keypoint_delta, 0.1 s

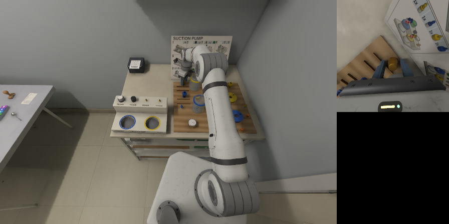R 118 688 709, 0 100 -1, 56 1 83, 42. Base. Head 20 57. Camera 717, 0 84 54, 100 0 0

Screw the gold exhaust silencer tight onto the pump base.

R500499500523501533478501467
